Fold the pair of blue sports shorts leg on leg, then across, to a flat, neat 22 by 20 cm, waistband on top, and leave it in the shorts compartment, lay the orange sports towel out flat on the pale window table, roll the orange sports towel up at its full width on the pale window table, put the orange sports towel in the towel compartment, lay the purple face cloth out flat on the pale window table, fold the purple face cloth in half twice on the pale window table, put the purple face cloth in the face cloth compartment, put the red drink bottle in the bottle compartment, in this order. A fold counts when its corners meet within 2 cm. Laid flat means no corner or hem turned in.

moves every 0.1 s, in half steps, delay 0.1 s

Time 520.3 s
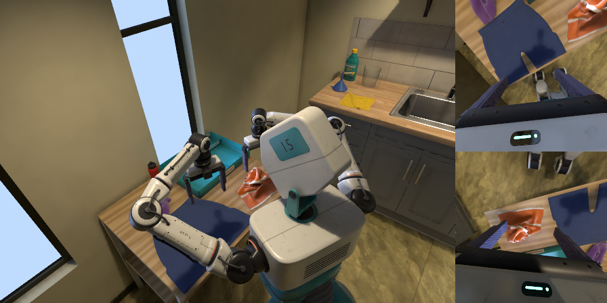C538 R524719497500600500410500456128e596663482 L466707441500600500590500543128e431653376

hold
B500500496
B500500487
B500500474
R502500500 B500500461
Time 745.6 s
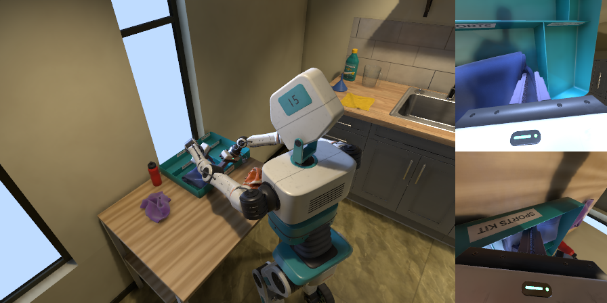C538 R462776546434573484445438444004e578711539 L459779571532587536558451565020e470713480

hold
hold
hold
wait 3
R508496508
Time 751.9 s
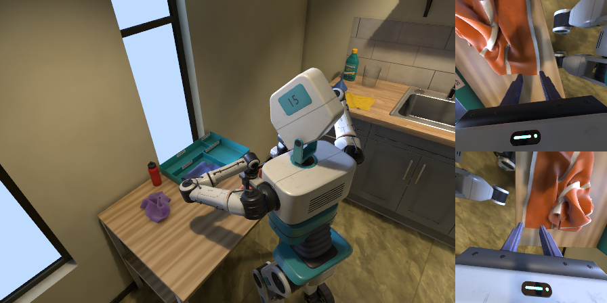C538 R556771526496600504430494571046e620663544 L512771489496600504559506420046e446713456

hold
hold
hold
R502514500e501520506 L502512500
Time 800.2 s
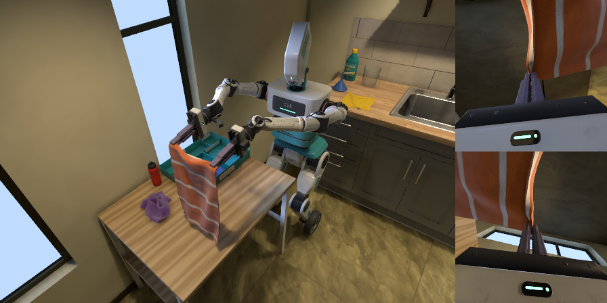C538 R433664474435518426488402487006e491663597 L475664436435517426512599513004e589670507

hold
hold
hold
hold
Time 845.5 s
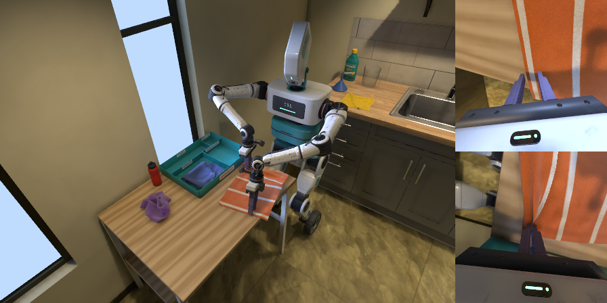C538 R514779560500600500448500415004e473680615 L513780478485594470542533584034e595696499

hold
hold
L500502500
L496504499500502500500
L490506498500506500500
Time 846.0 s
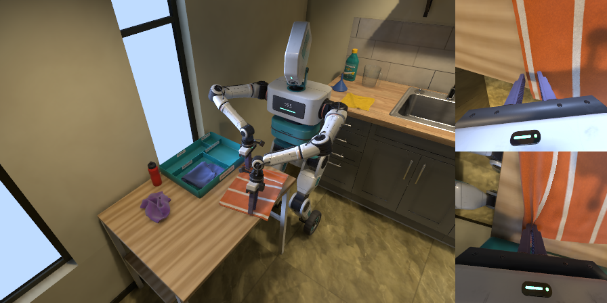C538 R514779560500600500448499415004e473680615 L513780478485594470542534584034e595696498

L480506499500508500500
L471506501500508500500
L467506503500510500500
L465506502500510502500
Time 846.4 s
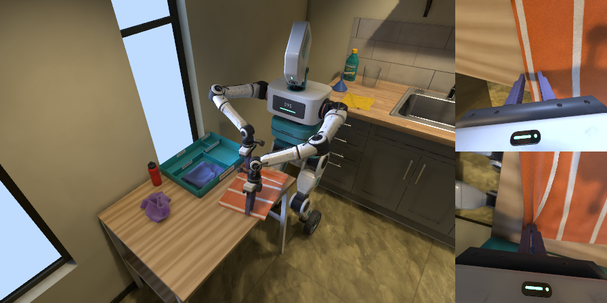C538 R514779560499600500448499415004e473680615 L508780477484594471547534582034e592697500

L464506504500510502500
L466506504500510500500
L468506505500510500500
L468506505500512502500
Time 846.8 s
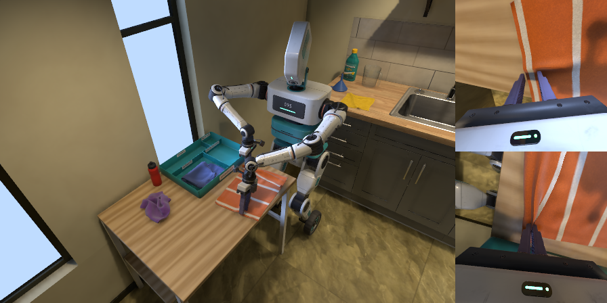C538 R514779560499600500448499415004e473680615 L501780478482594472553533578034e587699504

L468506507500512502500
L468506507500510502500
L474506506500508502500
hold
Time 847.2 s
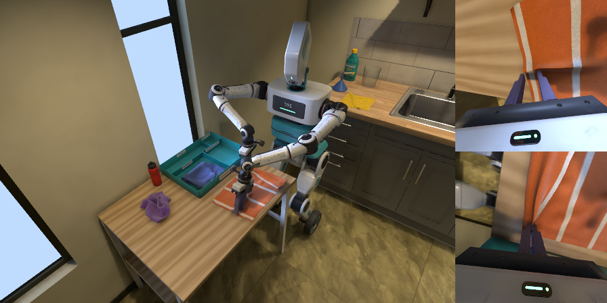C538 R514779560499600500448499415004e473680615 L495780479479594474559534573034e582701508

hold
hold
L499480504
L503456507500500500497e509464490
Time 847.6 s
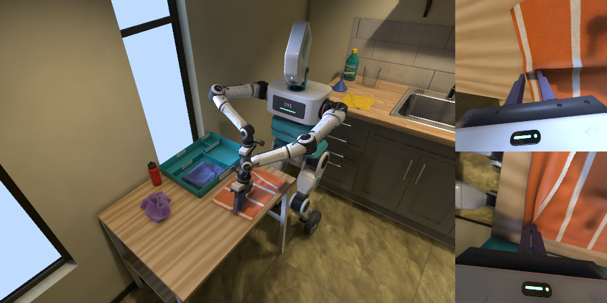C538 R514779560499600500448499415004e473680615 L494780480478594474560534572034e581701509

L510458510502500499500e511466488
L515476514505500495495
L520486519508500494500
L527488525508500494500
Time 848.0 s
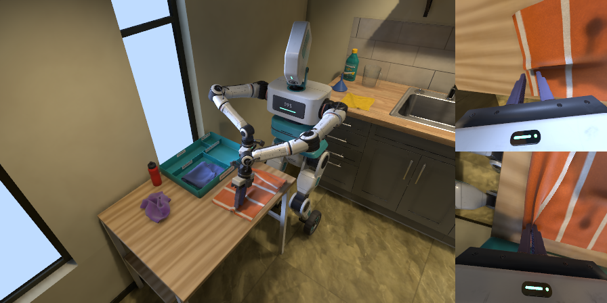C538 R514779560500600500448500415004e473680615 L497772482480595476561531573029e583695507

L536490531506500493500
L541492536506502493496
L546492539508502494500
L554494543508500494500e538484476
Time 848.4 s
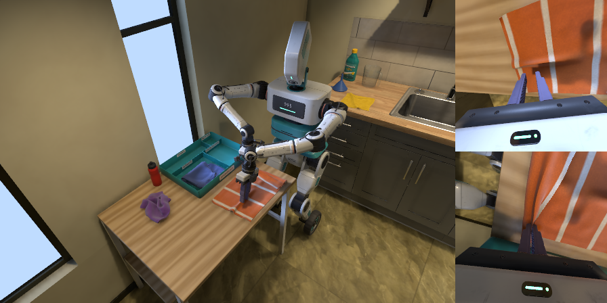C538 R514779560500600500448500415004e473680615 L505770490485597481563525574025e588693503

L561496549508500494500e540482476
L565498554508500494495e544480477
L570500561508500494500
L570500559508500494500
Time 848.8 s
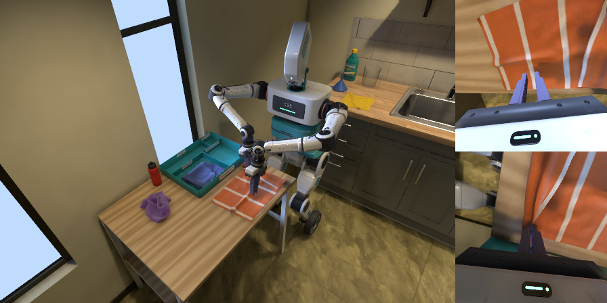C538 R514779560500600500448500415004e473680615 L518769501488598486563519575020e598689497

L545500537505500495500
L516500512
hold
hold
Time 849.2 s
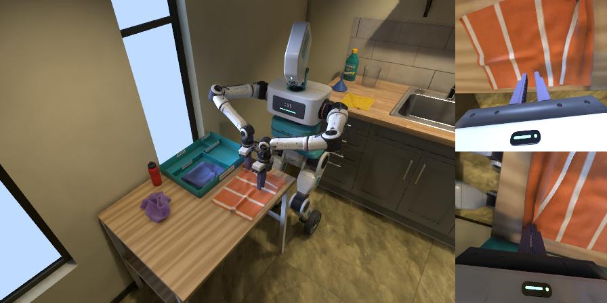C538 R514779560500600500448500415004e473680615 L527769507490599488564515575020e604687495

hold
hold
R501488496490506506500
R498472491481512512500
R493470486478512517500
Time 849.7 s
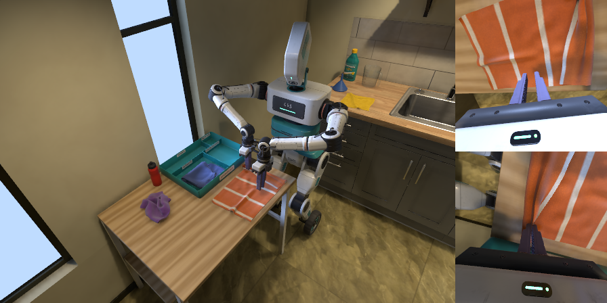C538 R514778560498600497446496416004e473679615 L526769507491599488564515575020e603687495

R490476481478508517500
R487480478476506517500e506478499
R485484478476504517500
R489498485482504514500
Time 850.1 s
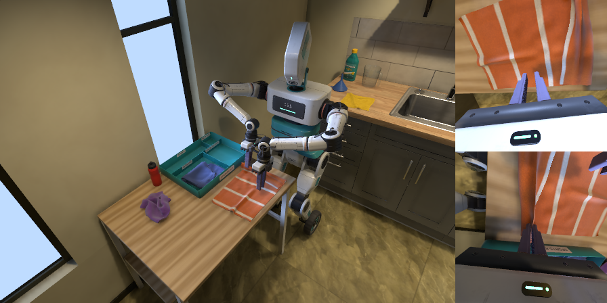C538 R512773556484597480442474422004e474673617 L526769507491599489564515575020e603687495

R499514498490502508500
R507528506498500501500
R511534513505500497500
R516530520510500492500
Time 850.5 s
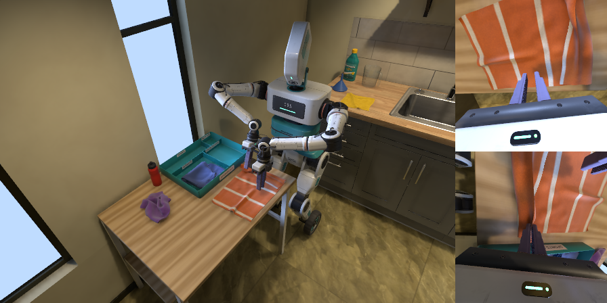C538 R511775555478593472443464426004e475675615 L526769507491599488564515575020e603687495

R519520525513500489500
R512510517510500492500
R505504505
hold
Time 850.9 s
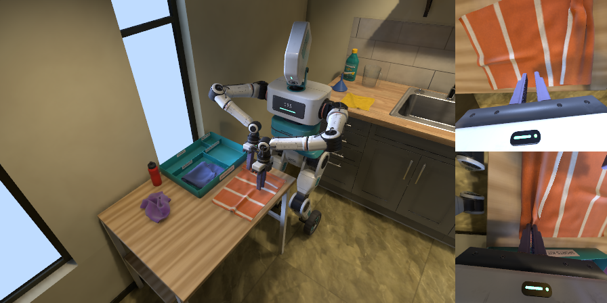C538 R514780559484596479441474423004e474678614 L526769507491599488564515575020e603687495

hold
R495498497500500498513
R492498492500500498528
R490496490
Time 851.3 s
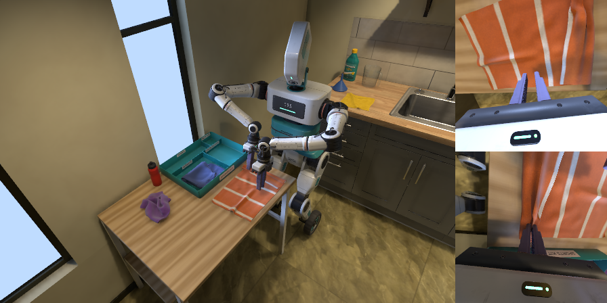C538 R514780559484597480442474423004e474678614 L526769507491599488564515575020e603687495

R492496490
R494498492
hold
hold
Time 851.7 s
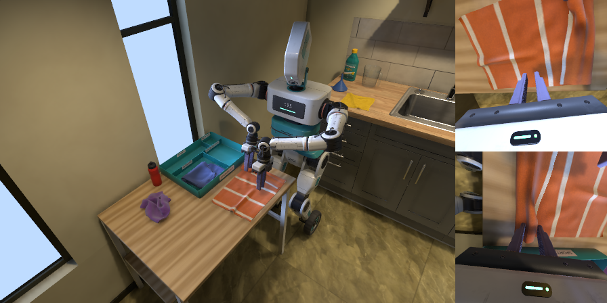C538 R512779557485597480441475423032e474677615 L526769507491599488564515575020e603687495

hold
hold
R490486490502504500500e505486497
R481474477e506478499
R478470470500504498500
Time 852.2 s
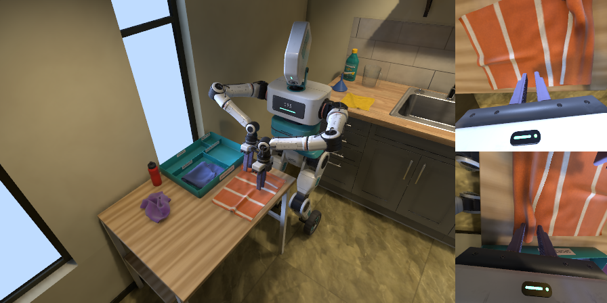C538 R511777555484597481440475424032e474676615 L526769507491599488564515575020e603687495

R478470470
R476472470500502500500
R478476472
R488486483500502500500
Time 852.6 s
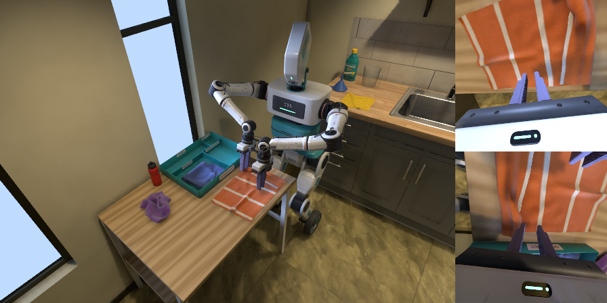C538 R506771549485597481438476425032e475673615 L526769507491599488564515575020e603687495

R495494495
hold
hold
R481502477 L491500486500500500503
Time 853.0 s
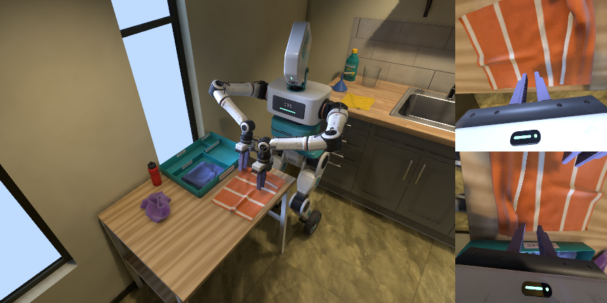C538 R505769547485597482438476425032e475673615 L526769507491599488564515575020e603687495

R461502454502498500500 L484502472500498500506
R457502447 L481504467
R457502447500498500503 L481504467500498502507
R459502447500498500500 L481504467
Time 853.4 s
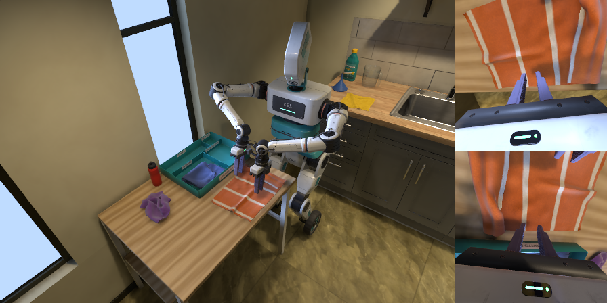C538 R497770538485597483439477424032e476675612 L523769502491599488563515576030e602688495

R459500447500498498500e510512476 L479504464498498501503
R461502448e512510474 L479506464498496501500
R461504448500498500500 L479508466500496502503
R463504448500496500500 L479508464500498502500
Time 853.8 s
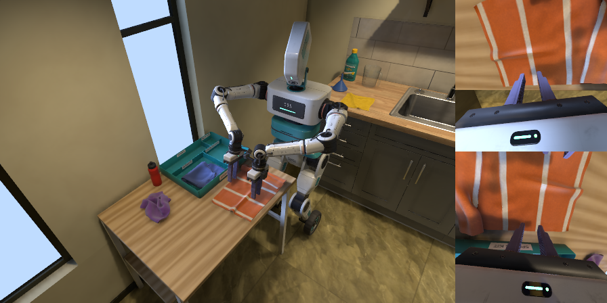C538 R488770526486598483439478423035e478678607 L519771494490599487561516577036e599690496

R463504448 L479508464498498501500
R461508446500498500500 L476510462
R458512443502498499500 L473512459500498500500
R460520442503498497500 L473518457e464514521
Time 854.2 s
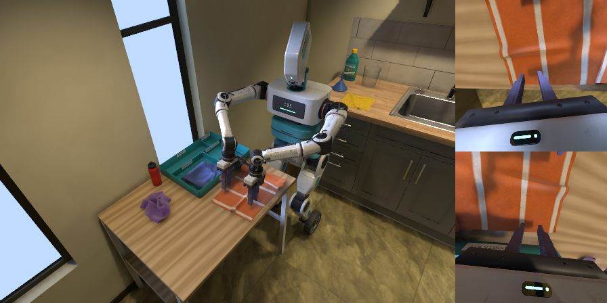C538 R479772514488598484441480422035e482684599 L513773486490599487560516578036e595693498

R464530444502498499500 L474522461500498500500
R476540462502500500500 L482534473500498500500
R488544479502500500500 L490542483
R494528488 L496528493
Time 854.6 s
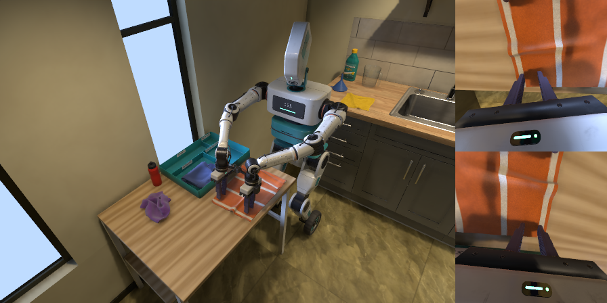C538 R473779505490599487441484421035e493696586 L509779478491599488559515579036e587698503

hold
hold
hold
R502504509502502499500 L503502505502502499500
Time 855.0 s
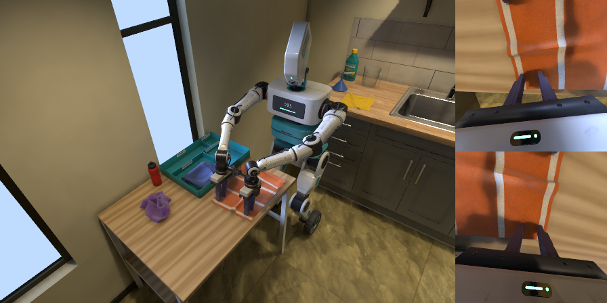C538 R473781504490599487441484421035e496699584 L509781478491599488559515579036e586700504

R504504517505504495500 L506504508505504495500
R505504524505504495500 L506504510508504494500
R507506524507504496500 L507504512507504496500
R507504524508506494500 L508504510505504495500
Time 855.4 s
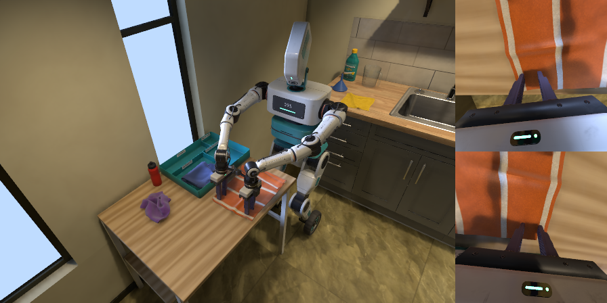C538 R473781508493599491439488422035e494698585 L510781480494599492562510578036e585701505

R507504522508506494500 L510504509505504495500
R505506524507504496500 L508504510505504495500
R507506524505504495500 L508504510508504494500
R507504524508504494500 L508504510508504494500
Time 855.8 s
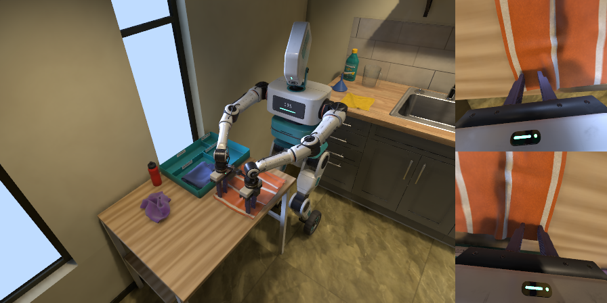C538 R475782512496600496436495424035e493698587 L512782482497600497564504576036e585701506

R505504522508504494500 L508504510505504495500
R503504513
R501504506 L501504502
hold
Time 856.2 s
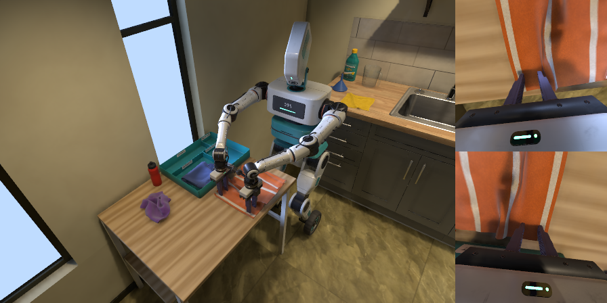C538 R476782516500600499434499425035e491698588 L513782483500600500566500575036e583702507

hold
hold
L500506500
R500506502 L500508500
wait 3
R500506502502500500492 L500510500500500498492
hold
hold
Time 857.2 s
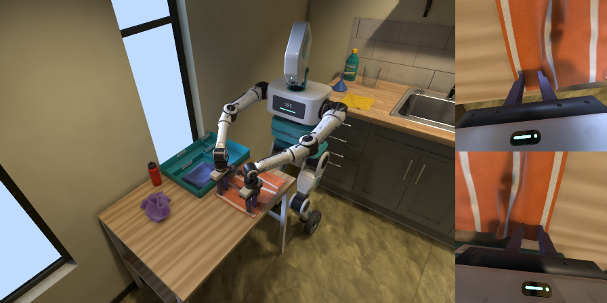C538 R476782516499600499434499425035e491698588 L513782483500600500566500575036e582702508

L502508500
L502508500500500500497
hold
R498506500500500500490 L500510500502500500493
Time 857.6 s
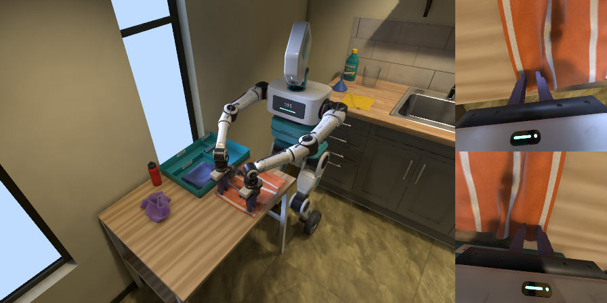C538 R476782516499600500434499425027e491698588 L513782483500600500566500575026e583702508

hold
R498508500 L500508500500500500497
hold
R498506500500502500492 L500510498500500498493
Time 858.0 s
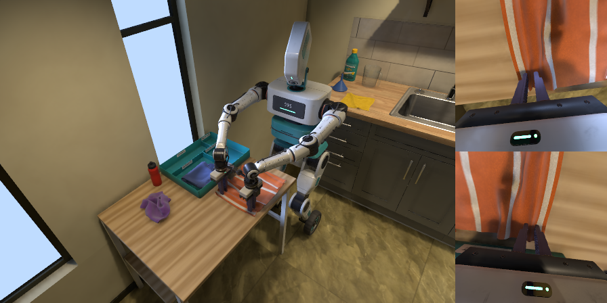C538 R476782516499600500434499425017e491698588 L513782484500600500566500575017e583702507

hold
hold
hold
R498506500500500500495 L502508500500500500495
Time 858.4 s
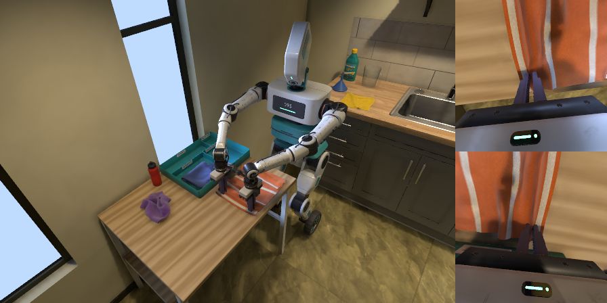C538 R476782516499600499433499425009e491698588 L513782483500600500566500575010e582702508

R498506500500500500495 L502508500500500500495
L500510498
hold
hold
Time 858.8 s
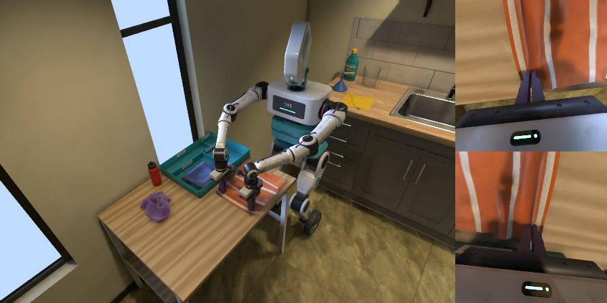C538 R476782516500600499433499425005e491698588 L513782484500600500566500575005e583702508

R498508500502500500490 L500508498
hold
hold
hold
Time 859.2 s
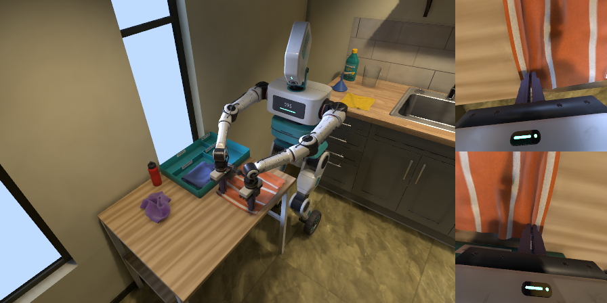C538 R476782516499600500434500425004e491698588 L513782484500600500566500575005e583702508

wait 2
R499482504493500504500 L503482503493500504500
R504456511487500511500 L508456508485500511500
R507434514482500514500 L511436513482500516500
R511428515482500514500 L513430515482500516500
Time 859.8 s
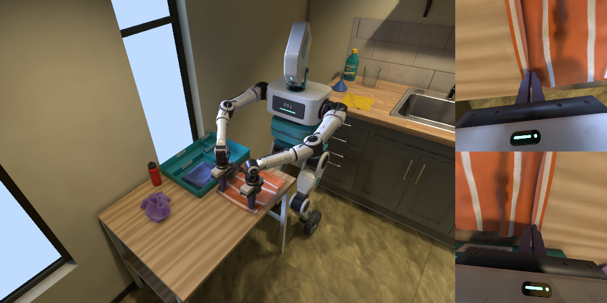C538 R476778517495600495434493425004e485692594 L513778484496600494566507575005e589698502

R512428517482500514500 L513428515484500515500e553446473
R514428520484500515500 L515428516484500515490
R516426520484500515500 L518426519484500515500
R516428520484500515500 L518426519482500514500
